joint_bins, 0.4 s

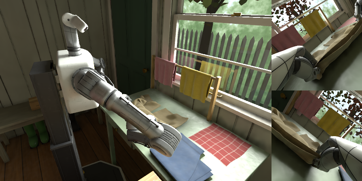R joints 44 52 -108 121 -38 -71 113, 459 -114 839, 39 13 -91, 87 29 41, 0, tips 19 53 131, 28 63 137, 7 59 135, -11 52 131. L joints 38 61 -113 127 -46 -79 119, 404 197 838, 40 -6 -91, -90 16 -40, 0, tips 20 -55 129, 22 -68 137, 5 -60 134, -11 -57 132. Torso joints 797. Base. Camera 13 -903 1598, 34 82 -46, 92 -40 -2

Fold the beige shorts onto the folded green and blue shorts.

127 129 127 130 126 126 128 0 128 128 128 128 128 128 128 128 128 128 128 128 127 128 128 129 126 126 127 0 128 128 128 128 128 128 128 128 128 128 128 128 128 118 126 128
